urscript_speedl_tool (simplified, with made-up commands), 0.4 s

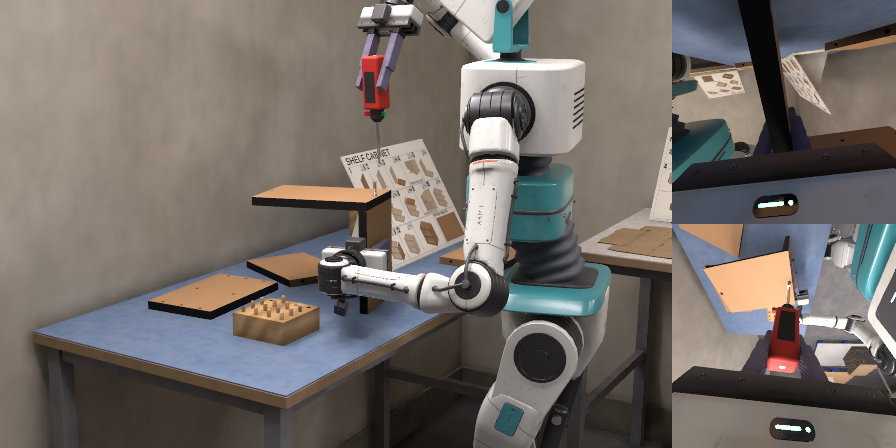R 73 141 2039, -28 88 -39, 77 -4 -63, 42. L 90 481 2051, 36 -2 93, -93 1 36, 18. Base. Camera 605, 0 21 98, 100 0 0

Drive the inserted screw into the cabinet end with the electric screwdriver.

right: speedl(in_tool([0.000, 0.023, 0.039, -0.03, -0.06, -0.23]), a=5)
right: rq_move(192)
left: speedl(in_tool([0.000, 0.000, 0.000, 0.00, 0.00, 0.00]), a=5)
left: rq_move(255)
set_base([0.000, 0.000, 0.000])
